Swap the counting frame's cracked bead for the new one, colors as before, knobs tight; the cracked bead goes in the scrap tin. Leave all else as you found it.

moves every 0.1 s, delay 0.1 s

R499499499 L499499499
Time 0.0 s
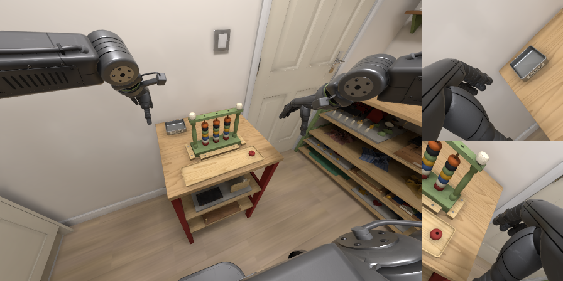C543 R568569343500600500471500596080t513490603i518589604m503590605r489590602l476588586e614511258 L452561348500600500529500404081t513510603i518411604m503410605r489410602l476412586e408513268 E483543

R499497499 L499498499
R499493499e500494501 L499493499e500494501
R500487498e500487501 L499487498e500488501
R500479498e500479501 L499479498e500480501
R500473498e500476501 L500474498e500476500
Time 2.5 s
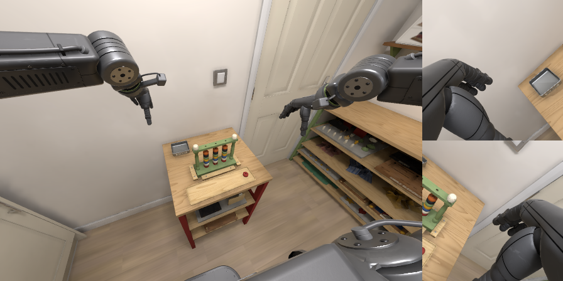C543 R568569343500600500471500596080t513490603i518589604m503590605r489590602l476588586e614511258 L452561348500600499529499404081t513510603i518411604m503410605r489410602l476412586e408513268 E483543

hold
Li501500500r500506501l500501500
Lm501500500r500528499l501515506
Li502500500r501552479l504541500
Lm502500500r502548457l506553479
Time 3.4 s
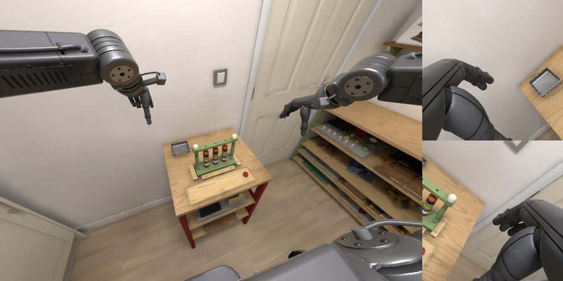C543 R568569343500600500471500596080t513490603i518589604m503590605r489590602l476588586e614511258 L452561348500600499529499404081t513511603i520411604m505410605r491466558l481468553e408513268 E483543

Lr501500498
Rr500495501l500499500 Lr500500498
Ri501500500m501500500r500472498l501485506 Ll501500499
Ri502500500m502500500r501448478l504459500
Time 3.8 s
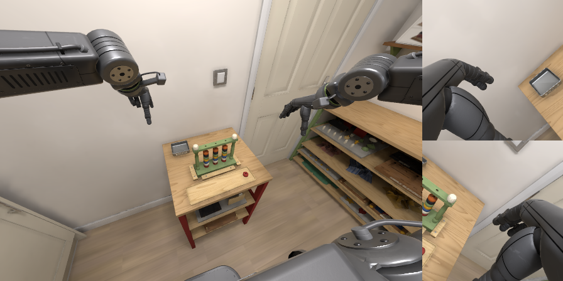C543 R568569343500600500471500596080t513490603i518589604m503590605r489581603l477584588e614511258 L452561348500600499529499404081t513511603i520411604m505410605r492466556l482467551e408513268 E483543

Rr502453460l506447479
Rr501474458l504463462
Rr500493476l501485466
Rr500499493l501499484
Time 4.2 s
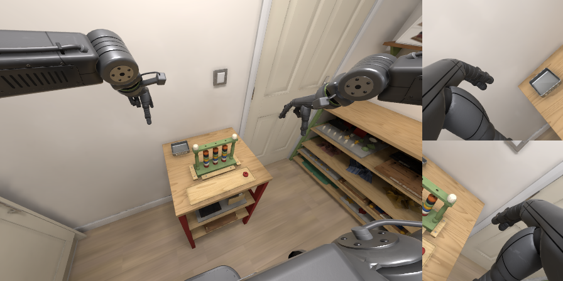C543 R568569343500600500471500596080t513489603i520589604m505590605r491534560l482532557e614511258 L452561348500600499529499404081t513511603i520411604m505410605r491466555l482467550e408513268 E483543

Rr500500498l501500496
R494501498t500505501i500492501m500495500r501501497l501501497 L499504496t500495501i500508501m500505500
R484507498t500510501i500487501m500489500 L498512492t500490501i500513501m500511500
R470514497t500511501i500486501m500488500r500500498 L496524487t500489501i500514501m500512500
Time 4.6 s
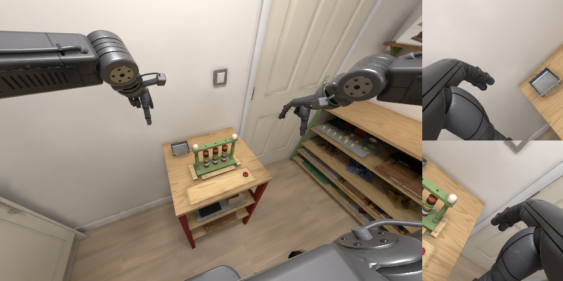C543 R566570343500600500471500596076t513494604i520581605m505585605r492534557l482533551e613511259 L452563347500600500529500404076t513506604i520419605m505415605r491466555l482467550e407514268 E483543

R456521497t500513500i500489500m500488500l500500499 L494536481t500487500i500511500m500512500
R446525497t500512500i500489500m500488500 L492545477t500488500i500511500m500512500
R441528496t500512500i500490500m500488500 L492551474t500488500i500510500m500512500e483515496
R439530496t500506500i500496500m500495500e470493552 L492552473t500493500i500502500m500503500e485516496
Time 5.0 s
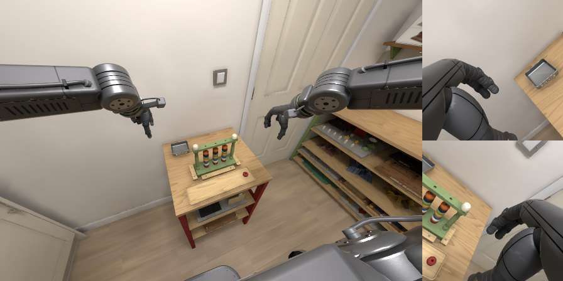C543 R550578343501600500472501596046t513509605i520567606m505569605r491534556l482533550e605504271 L450578340500600500529500404046t513491605i520433606m505431605r491466555l482467550e402518266 E483543

R439530496t500504500i500497500m500495500e470503556 L493552472t502474495i499511498m500511497r500500498l500500498e486518497
R440530496501500501500t500503500m500497500e471514558 L494551473500501500500t500498500i500502500m500504500r500499500l501500500e486521498
R441530496t500505499i500496499m500497499e467518559 L494550474t500489498i500508499m500508499l500500499e487522500
R440530496t502523495i499487498m500489497r500500498l500500498e465526559 L494544477t499509502i501497501m500498502r500500501l500500501e490521501
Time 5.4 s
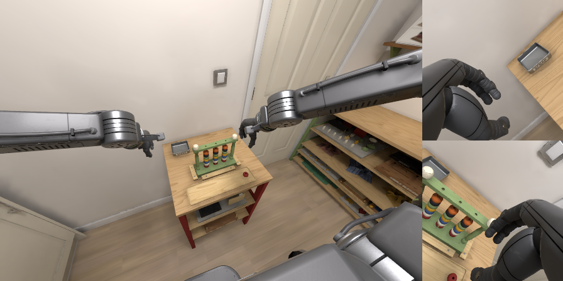C543 R529589342501600500472501596037t513514604i520564605m505564605r491534556l482533550e594506290 L447596331500600500528500404028t513479604i520439605m505438605r492466555l482467549e397525265 E483543

R439530496t500503500i500498500m500498500r500500499l500499500e462532557 L495534481m500498501e492517501
R440529497t500496501i501504501m500502501l500500501e458534552 L497522487e495512501
R441529496t499489502i501507501r500500501l500500501e454535546 Lt500503500e497506501
R448526496e454529536 L500503497
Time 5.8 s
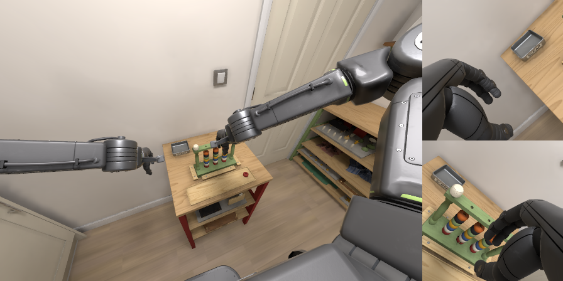C543 R508600341501600500471501596033t513517604i520563606m505563605r491534555l482533550e579517309 L446606326500600500528500404035t513484605i520437606m505436606r492466555l482467550e395530265 E483543

R459520497e463526526
R473513498e478521517
R486506498e490515510
hold
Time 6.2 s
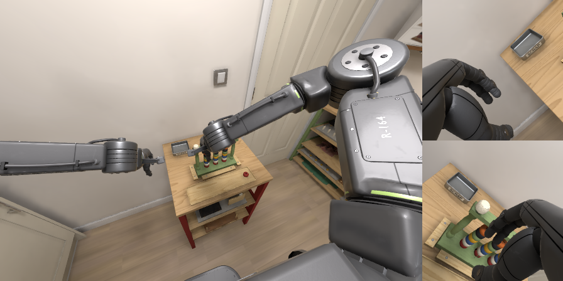C543 R496606340501600500472500596036t513515604i520563606m505564605r491534555l482533550e570524316 L446606326500600500528500404036t513485604i520437606m505436606r492466555l482467550e395530265 E483543

R500500499
hold
hold
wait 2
R500499498 L500499498
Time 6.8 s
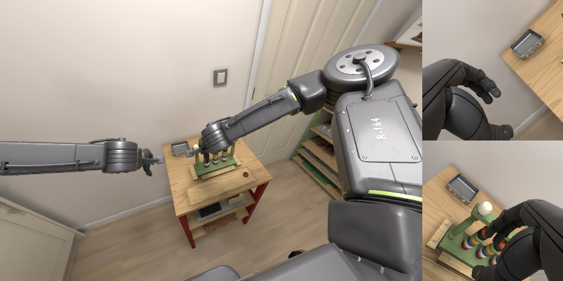C543 R496606340500600500471500596036t513515604i520563606m505564605r491534555l482533550e569525317 L446606326500600500528500404036t513485604i520437606m505436606r492466555l482467550e395530265 E483543

hold
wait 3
R502499500500501500500
R507497502500503501500
R515494506501505501500e510495495
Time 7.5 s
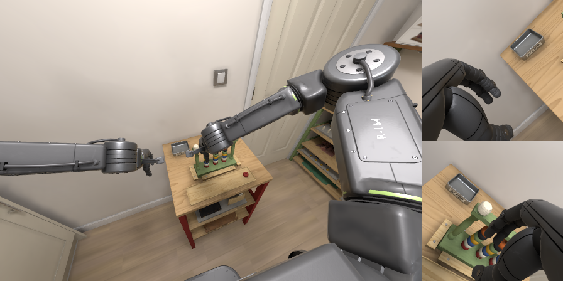C543 R497606340500600500473500596036t513515604i520563606m505564605r491534555l482533550e570525316 L446606326500600500528500404036t513485604i520437606m505436606r492466555l482467550e395530265 E483543

R524490510501508501500e516490491
R533487514501512502500e522488487
R542484516500516504500e528486482
R549481516500519505500e535486477
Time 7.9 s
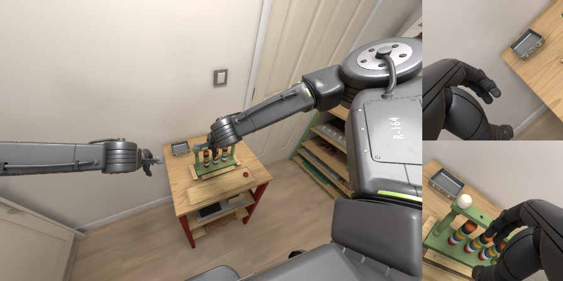C543 R507602345497600501486499599036t513515604i520563606m505564605r491534555l482533550e578521312 L446606326500600500528500404036t513485604i520437606m505436606r492466555l482467550e395530265 E483543

R555479514500522507500e540487472
R559479509499524510500e544491467
R560480504497526514500e548496462
R558483498496527518500e550503458
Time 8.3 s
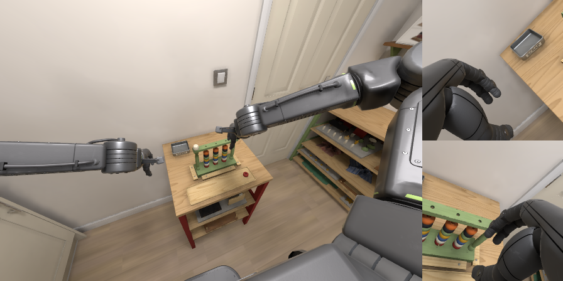C543 R527594350485599502514500599036t513515604i520563606m505564605r491534555l482533550e594518300 L446606326500600500528500404036t513485604i520437606m505436606r492466555l482467550e395530265 E483543

R553487492494528522500e550512456
R544492487493526525500e549523456
R532497485493521527500e546536459
R519503487495512526500e543552464
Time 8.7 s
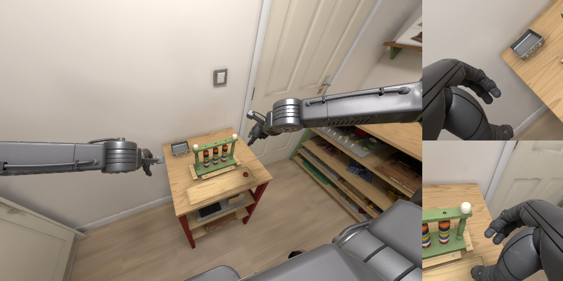C543 R542591347457590504541516590036t513515604i520563606m505564605r491534555l482533550e612525284 L446606326500600500528500404036t513485604i520437606m505436606r492466555l482467550e394530265 E483543

R506508490499502524500e533562472
R492512493501496521500e524571482
R482516495501493517500e512568494
R475519496499494513500e501564505
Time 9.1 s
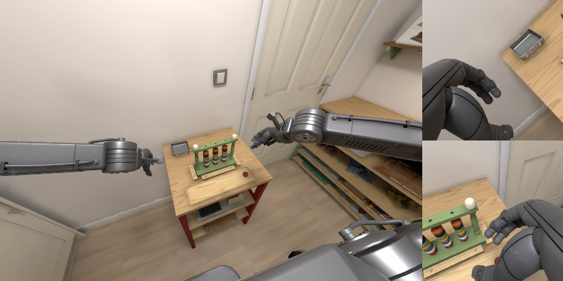C543 R541594344434575502535527590036t513515604i520563606m505564605r491534555l482533550e621548277 L446606326500600500528500404036t513485604i520437606m505436606r492466555l482467550e394530266 E483543

R468522497497493509500e492557515
R459520496497491506500e485548524
R450518493497488503500e477540533
R443514490498485500500e472531539
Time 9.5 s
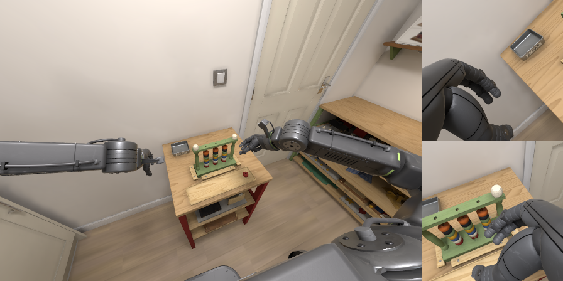C543 R528602343428569492522534591036t513515604i520563606m505564605r491534555l482533550e618566283 L446606326500600500528500404036t513485604i520437606m505436606r492466555l482467550e394530265 E483543

R439510488500482497500e466521544
R439507486503480493500e462509547
R443505484505480490500e460496547
R449503484507480488500e460487544
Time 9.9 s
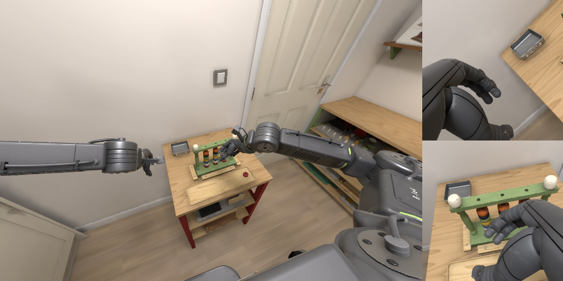C543 R507605338436574478503531595036t513515604i520563606m505564605r491534555l482533550e605571299 L446606326500600500528500404036t513485604i520437606m505436606r492466555l482467550e395530265 E483543

R457503485509480485500e459479541 L500499498
R466503488511481483500e461472536
R475503491512483482500e462465531
R483502496513486481500e466463525
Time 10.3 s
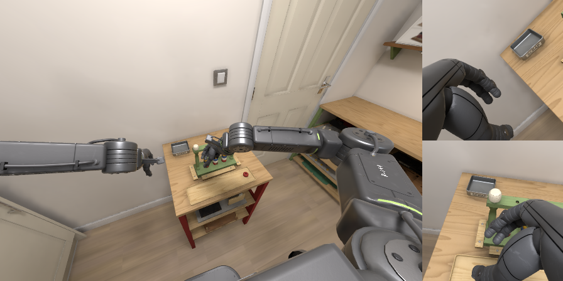C543 R494607334458587475485521597036t513515604i520563606m505564605r491534555l482533550e592562312 L446606325500600500528500404036t513485604i520437606m505436606r492466555l482467550e395530265 E483543

R490501500514488481500e468462520 Le500499501
R496499504514490482500e472462514
R501499507513492483500e476462510
R505497509512494484500e478465506
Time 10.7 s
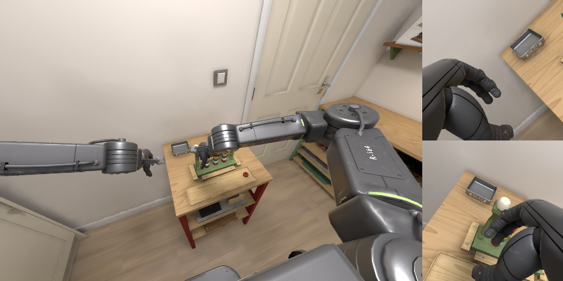C543 R493607335481597486476509597036t513515604i520563606m505564605r491534555l482533550e582548318 L446605325500600500528500404036t513485604i520437606m505436606r492466555l482467550e395529265 E483543

R507495510511496486500e482469504
R507496509509497488500e485475502
R506496508507498491500e489482501
R505497505505499494500e492487500
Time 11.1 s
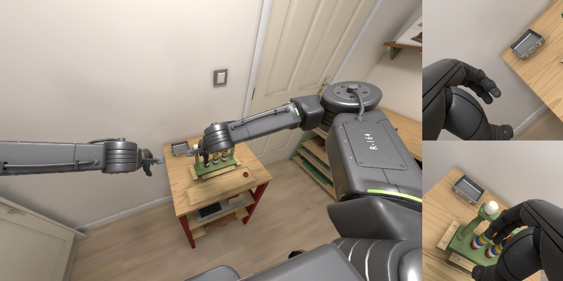C543 R495607340497600497472502596036t513515604i520563606m505564605r491534555l482533550e576539319 L446606325500600500528500404036t513485604i520437606m505436606r492466555l482467550e395530265 E483543

R503497503503499496500e496492500
hold
hold
hold
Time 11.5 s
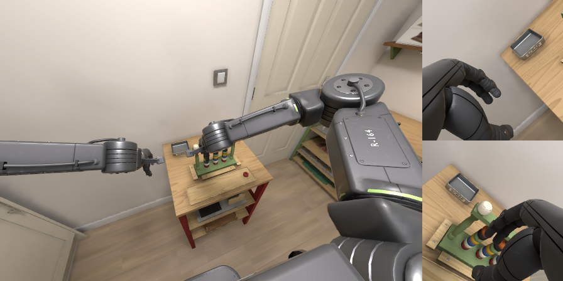C543 R496606341500600500471500596036t513515604i520563606m505564605r491534555l482533550e575537319 L446606325500600500528500404036t513485604i520437606m505436606r492466555l482467550e395530265 E483543

B501498501
B505491502
R501500499 B510479505
L503500501500500500500 B515468507
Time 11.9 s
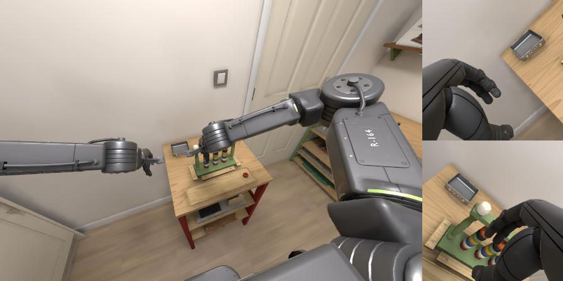C543 R497606341501600500471500596036t513515604i520563606m505564605r491534555l482533550e577537320 L447606326500600500528500404036t513485604i520437606m505436606r492466555l482467550e397530267 E483543

B520459509
L505500502 B524452511
B527446513
B528444513
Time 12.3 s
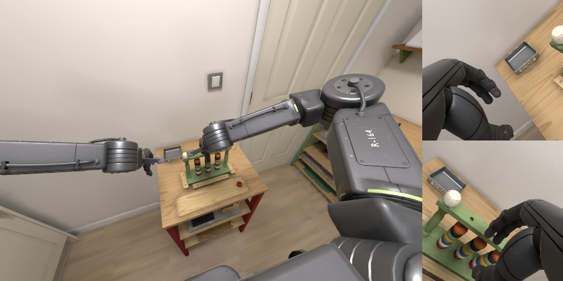C543 R496606341500600500472500596036t513515604i520563606m505564605r491534555l482533550e575537319 L446606326500600500528500404036t513485604i520437606m505436606r492466555l482467550e395530265 E483543

B528444513
B527446512
B525451511
B521458510
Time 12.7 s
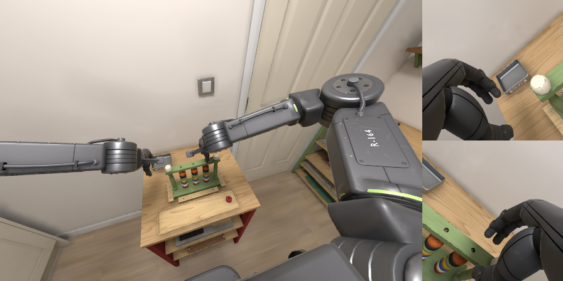C543 R496606340500600500471500596036t513515604i520563606m505564605r491534555l482533550e574537318 L446606325500600500528500404036t513485604i520437606m505436606r492466555l482467550e394530265 E483543

B516467508
B511477506
B506488503
hold
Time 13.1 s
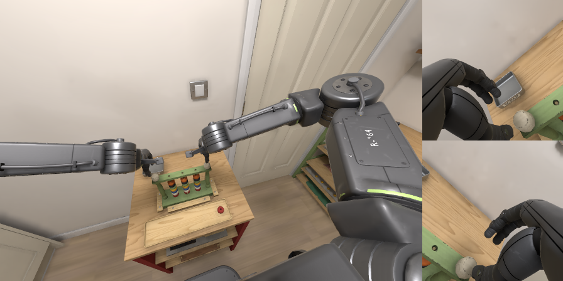C544 R495606340500600500471500596036t513515604i520563606m505564605r491534555l482533550e573537318 L445606325500600500528500404036t513485604i520437606m505436606r492466555l482467550e393530263 E483543

hold
hold
hold
hold
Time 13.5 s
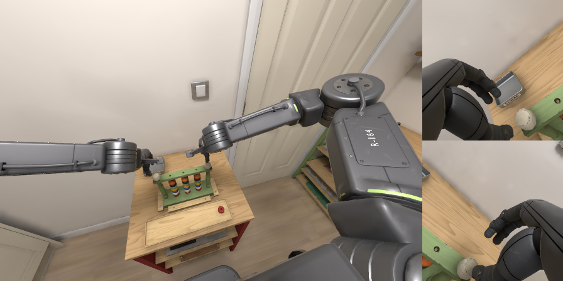C543 R496606341500600500471500596036t513515604i520563606m505564605r491534555l482533550e576537319 L446606326500600500528500404036t513485604i520437606m505436606r492466555l482467550e395530266 E483543

E503501
E521508
E551519
E580530
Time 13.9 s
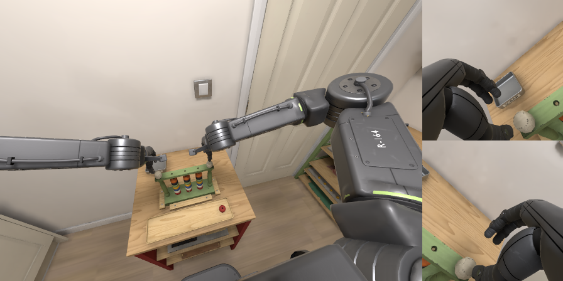C545 R505606341500600500479500598036t513515604i520563606m505564605r491534555l482533550e582536313 L454605330500600500521500402036t513485604i520437606m505436606r492466555l482467550e398529274 E488545

E595536
E590534
E564525
hold
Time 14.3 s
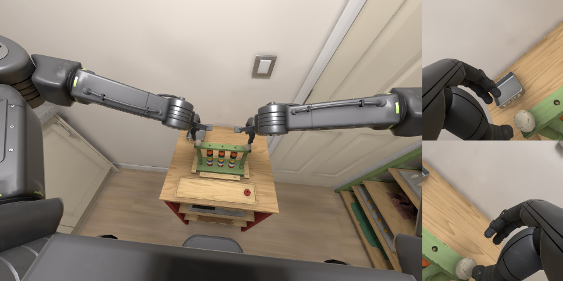C553 R546603334500600500517500599036t513515604i520563606m505564605r491534555l482533550e607534279 L494602342500600500483500401036t513485604i520437606m505436606r492466555l482467550e422526311 E509553

hold
hold
hold
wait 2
R501504496 L502504497
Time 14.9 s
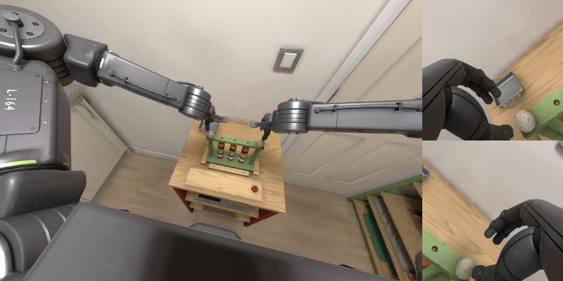C554 R551602332500600500521500598036t513515604i520563606m505564605r491534555l482533550e609533275 L500602343500600500478500402036t513485604i520437606m505436606r492466555l482467550e426526315 E512554

R503508494 L504508496
R504510493 L505511495
R504509494500503501500 L505510496500503500500
R503506496500518501500e488494511 L503507497500522501500
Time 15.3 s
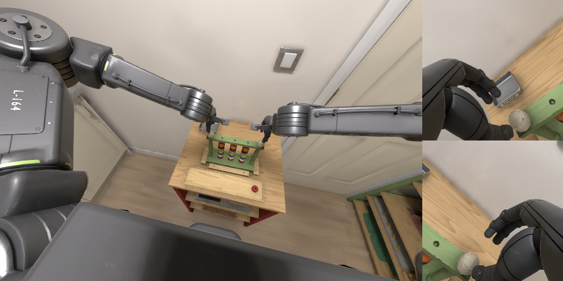C554 R552605330500600500522500598036t513515604i520563606m505564605r491534555l482533550e611535274 L501605342500600500478500402036t513485604i520437606m505436606r492466555l482467550e427528316 E512554

R501502498500535500500e469478524 L501503498500542501500e473508492
R499499499500546499500e451464531 L499500498500556500500e464512488
R497498499500550499500e442461530 L497500499499561499500e471508489
R498498499500547499500e443464524 L497499500500557498500
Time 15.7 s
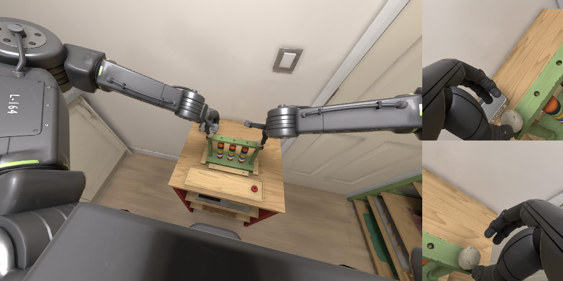C554 R552607330499600499558501581036t513515604i520563606m505564605r491534555l482533550e597525283 L502607341498600499434498425036t513485604i520437606m505436606r492466555l482467550e418531313 E512554

R500498499501543499500e447470519 L500497501501551498500e491507497
R502499499500541499500e449476515 L503496502502548498500e490531502
R503499499500544499500e451482513 L503498500500553499500e495548506
R501499500500543499500e455487510 L500499499500559499500
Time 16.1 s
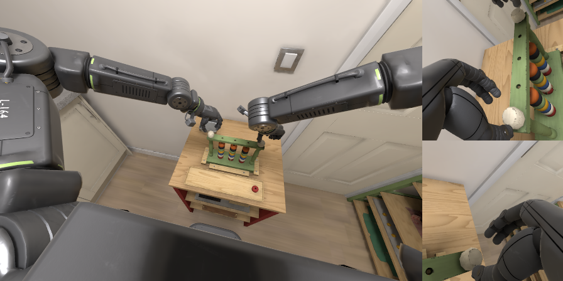C554 R553607330499600500592501539036t513515604i520563606m505564605r491534555l482533550e579516288 L502606342498600500402498478036t513485604i520437606m505436606r492466555l482467550e415538313 E512554

R499498500500530499500 L500499498499563498500
L501499498499564498500e533524516
R501499498500504500500 L502499497499564499500e546512519
L503498497500562499500e553497518
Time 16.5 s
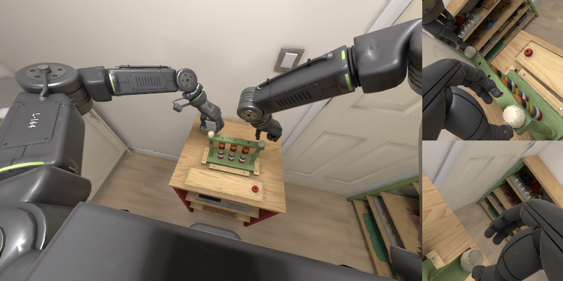C555 R553606330500600500600500507036t513515604i520563606m505564605r491534555l482533550e573514289 L502606342500600500414500551036t513485604i520437606m505436606r492466555l482467550e425548318 E512554

L503498497500555500500e555480514
L502499497500549500500e564455508
L500499499501540501500e569442500
L498497502502525501500e552455496
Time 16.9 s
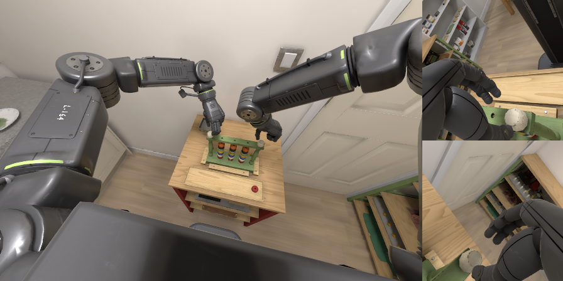C554 R553606330500600500600500507036t513515604i520563606m505564605r491534555l482533550e572514289 L503607340501600499465502594036t513485604i520437606m505436606r492466555l482467550e445536321 E512554

hold
hold
hold
hold
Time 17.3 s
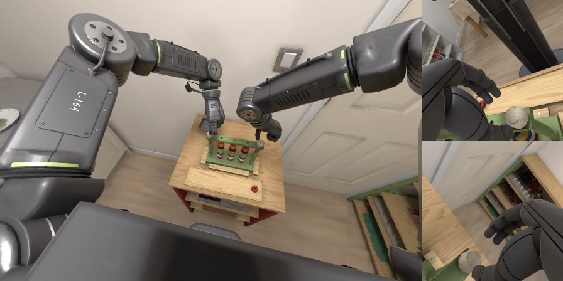C554 R552606330500600500600500507036t513515604i520563606m505564605r491534555l482533550e572514290 L502606342500600500479500598036t513485604i520437606m505436606r492466555l482467550e451530320 E512554

hold
hold
R501499498 L501499497
R501499498
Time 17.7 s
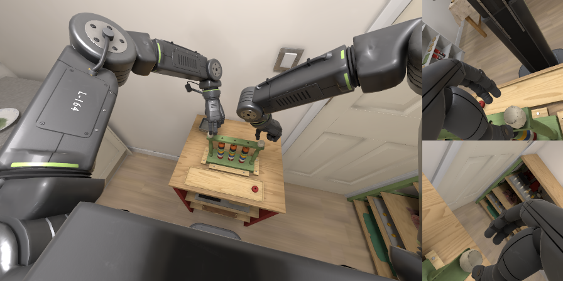C554 R553606330500600500600500507036t513515604i520563606m505564605r491534555l482533550e572514289 L502606341500600500479500598036t513485604i520437606m505436606r492466555l482467550e451530320 E512554

hold
hold
R499508499 L499509499
R499517499 L499517499e498518504
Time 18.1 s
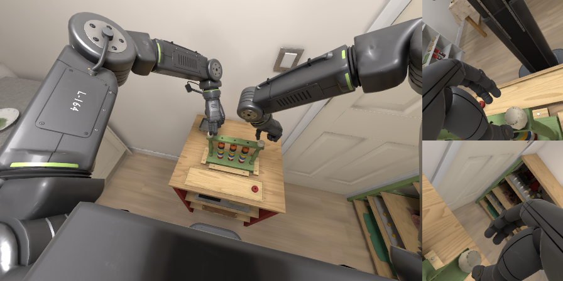C554 R553607330500600500600500507036t513515604i520563606m505564605r491534555l482533550e572515290 L502607341500600500479500598036t513485604i520437606m505436606r492466555l482467550e451530320 E512554

R498523499 L498523499e495525505
R498521499 L498522499e496525505
R498514498 L499515498e498517503
hold
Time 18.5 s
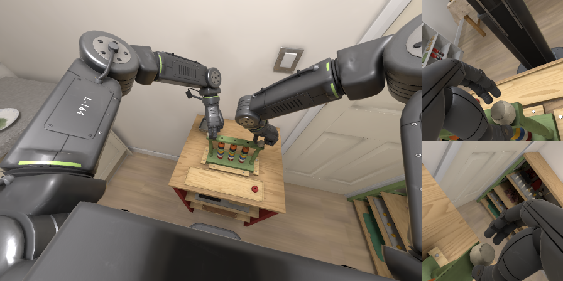C555 R552614329500600500600500507036t513515604i520563606m505564605r491534555l482533550e571519292 L501614341500600500479500598036t513485604i520437606m505436606r492466555l482467550e449537322 E512554

hold
L500499498
hold
hold
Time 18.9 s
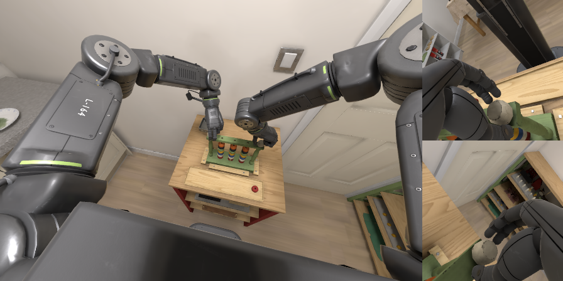C554 R552615329500600500600500507036t513515604i520563606m505564605r491534555l482533550e571520292 L501615341500600500479500598036t513485604i520437606m505436606r492466555l482467550e449538322 E512554

hold
hold
R500500499 L500499499
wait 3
R500499499t500505500i500494500m500495500 Lt500495500i500506500m500506500
hold
Rt500505500i500494500m500495500 Lt500495500i500507500m500506500
